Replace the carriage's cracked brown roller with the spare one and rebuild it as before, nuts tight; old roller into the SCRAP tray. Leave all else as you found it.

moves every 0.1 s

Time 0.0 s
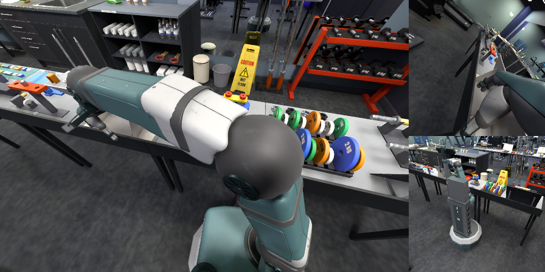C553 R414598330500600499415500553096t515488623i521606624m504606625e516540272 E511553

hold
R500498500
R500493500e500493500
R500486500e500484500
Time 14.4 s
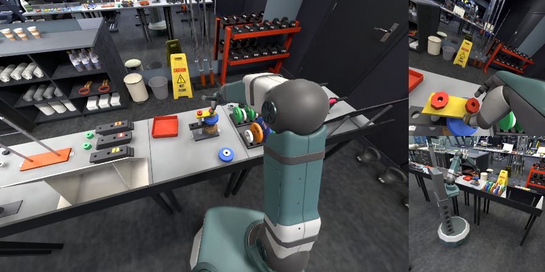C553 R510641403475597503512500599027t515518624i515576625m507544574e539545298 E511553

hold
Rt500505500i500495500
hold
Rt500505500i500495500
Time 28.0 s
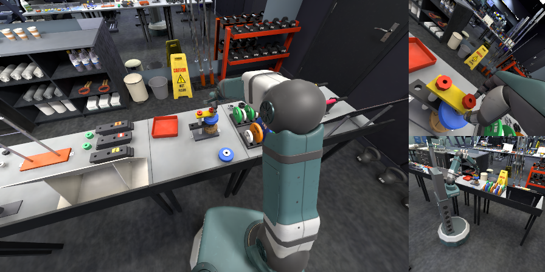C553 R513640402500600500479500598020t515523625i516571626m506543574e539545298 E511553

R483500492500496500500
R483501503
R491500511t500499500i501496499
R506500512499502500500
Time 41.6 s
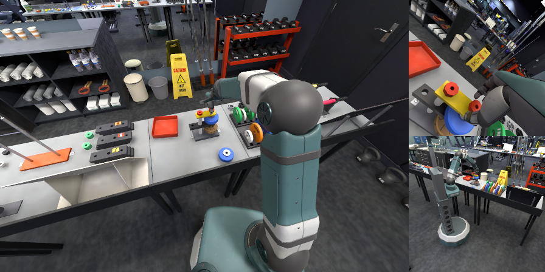C553 R508639402500600500476500597020t515522624i515571625m507544574e537546299 E511553

R517500507500503500500
R517499497500503500500t499503500
R508500489
R493500487500498500500
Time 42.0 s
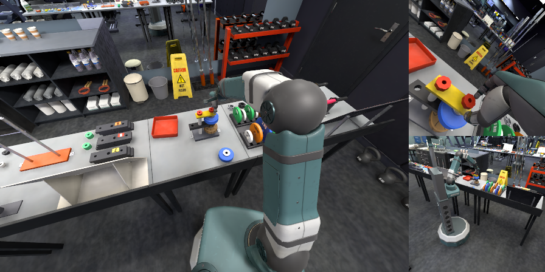C553 R513639402500600500479500598020t515522624i515571625m507544574e539545298 E511553

R482500493500496500500
R484501503
R493500511
R507500512500502500500
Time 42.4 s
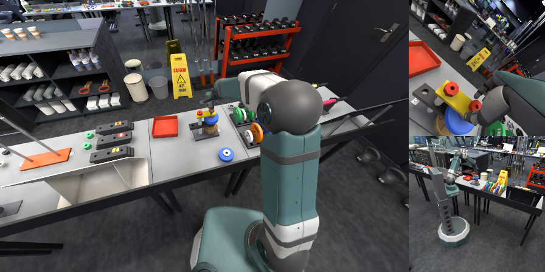C553 R508639402500600500476500597020t515523624i515571625m507544574e537546299 E511553

R517500507500503500500
R516499497500503500500
R508500489
R493500487500498500500
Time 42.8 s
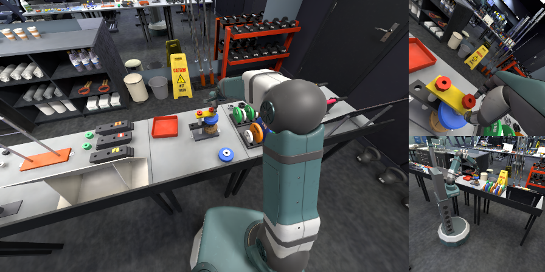C553 R513639402500600500479500598020t515522625i515571625m507544574e539545298 E511553

R483500493500496500500
R484501503
R493500512
R507500512500502500500
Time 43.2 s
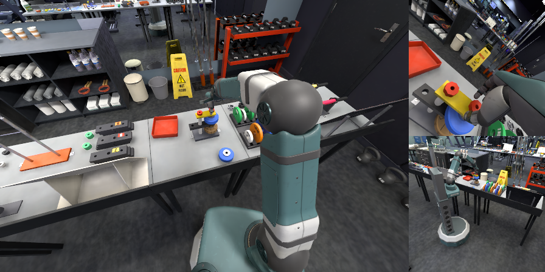C553 R508639402500600500476500597020t515523625i515571625m507544574e537546299 E511553

R516500507500503500500
R510499499
R499500494501499500500
R495500494
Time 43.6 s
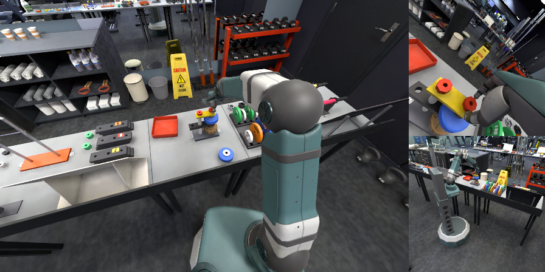C553 R511639403500600500478500598020t515522625i515571625m507544574e538546299 E511553

R498500497
hold
hold
Rt500505500i500495500
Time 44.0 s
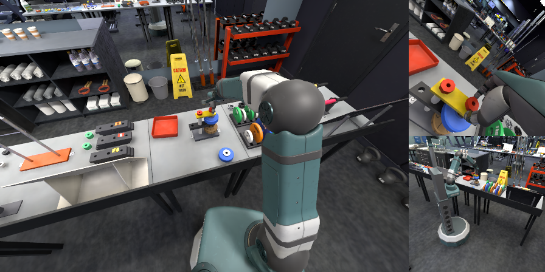C553 R510639402500600500477500597020t515523625i515571625m507544574e538545299 E511553

R500501500
Rt500505500i500495500
Rt500502499i500498499
Rt501506498i501494498m500499499
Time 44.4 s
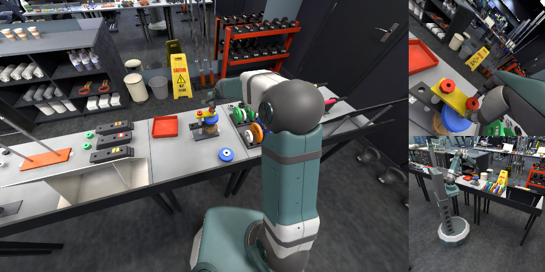C553 R510639402500600500477500597016t515525624i515568625m507544574e538545299 E511553

Rt501510497i501490497m500500497
R500499500t501511498
R500497500i501491498m500500497
R500495500m500500497
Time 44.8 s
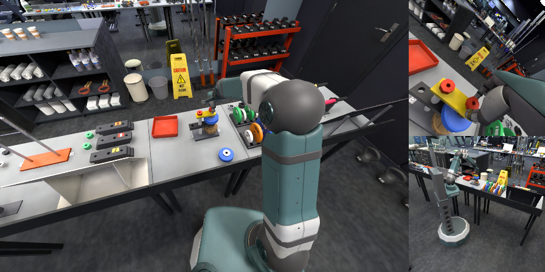C553 R510639402500600500477500597014t515527624i515567625m507544570e538545299 E511553

Rm500500497
Rm500500497
hold
Rm500500497
R500499500
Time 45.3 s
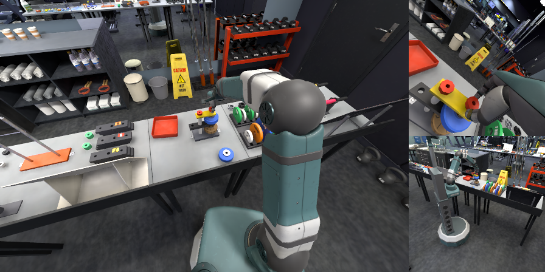C553 R510638402500600500477500597014t515527624i515567625m507544566e538545298 E511553

R500497500m500500497
R500495500
hold
Rm500501499
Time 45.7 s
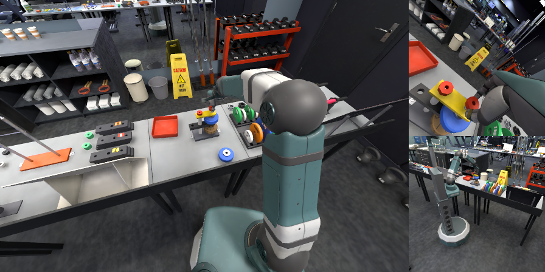C553 R510637402500600500477500597014t515527624i515567625m507545563e538545298 E511553

hold
hold
R507496501500502500500
R516495504500503500500
R528501508500505500500
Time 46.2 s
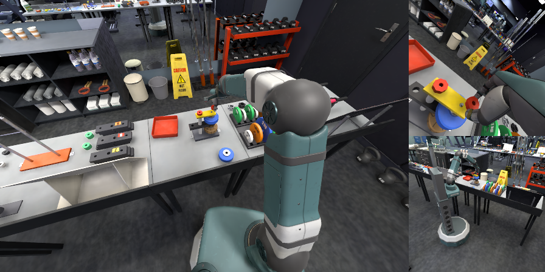C553 R514636403500600500480500598014t515527624i515567625m507545563e539544298 E511553

R535511510500507500500
R534526510500506500500
R528540507500505500500
R521547506500504500500
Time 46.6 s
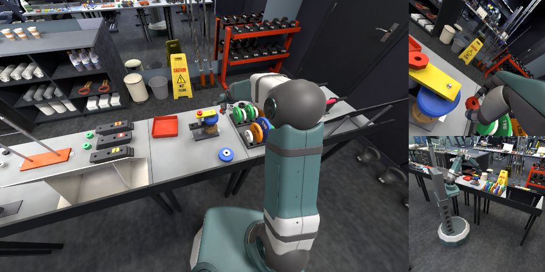C553 R527648407500600500489500599014t515527624i515567625m507545563e542548303 E511553

R518548505500503500500
R518549505500503500500
R517549504500503500500
R516548504500503500500
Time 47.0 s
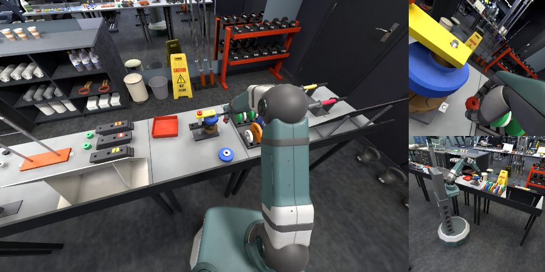C553 R534669409500600499493501600014t515527624i515567625m507545563e544557313 E511553

R515545504
R510536502501501500500
R505526500501501500500
R502518500
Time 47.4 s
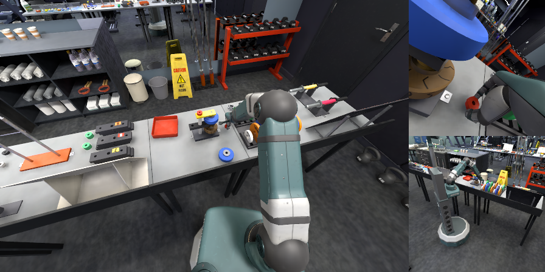C553 R537684410500600500496500600014t515527624i515567625m507545563e545566321 E511553

R501512500t500507498i501493498
R501506500t500502500i500498500
Rt500499500i500501500
R500500500t500497500i500503500
